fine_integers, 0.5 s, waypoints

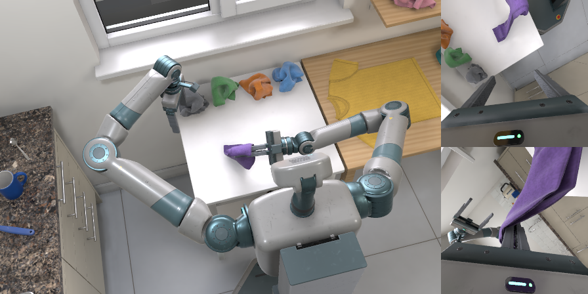R 436 111 970, 5 100 7, -78 9 -62, 5. L 567 285 1099, 0 0 -100, -92 39 0, 110. Base. Camera -485 254 2536, 52 -5 -85, -22 -97 -8
43596,11098,96953,-13647,7027,6752,461,56747,28533,109886,17278,-26237,-18,10978,0,0,0

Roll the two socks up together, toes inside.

43151,11239,97008,-14678,-2020,-2008,491,56745,28523,109888,17280,-26237,-18,10978,-1,-2,2
